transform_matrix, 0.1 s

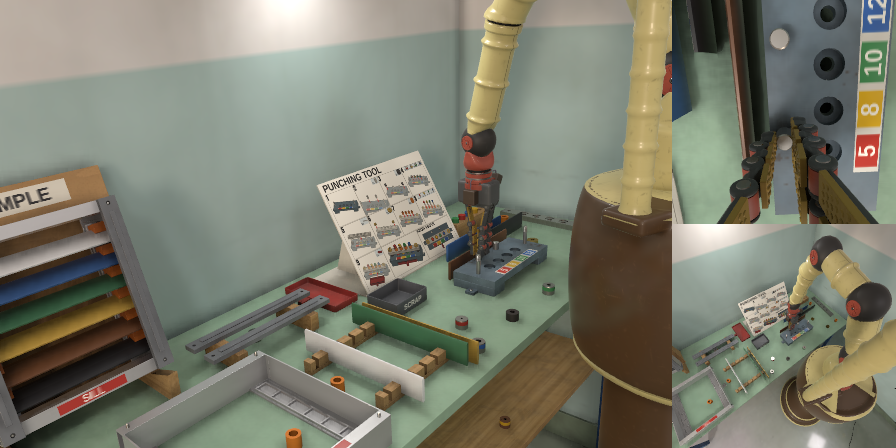R 508 67 892, -1 0 -100, -94 -35 1, 14. Base. Camera -640 997 1483, 86 -40 -33, -44 -89 -7
matrix: 0.354 -0.935 -0.009 0.508 -0.935 -0.354 -0.002 0.067 -0.001 0.009 -1.000 0.892; gripper: 0.014
base: 0.000 0.000 0.000

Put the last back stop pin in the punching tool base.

matrix: 0.354 -0.935 -0.009 0.507 -0.935 -0.354 -0.002 0.067 -0.002 0.009 -1.000 0.892; gripper: 0.029
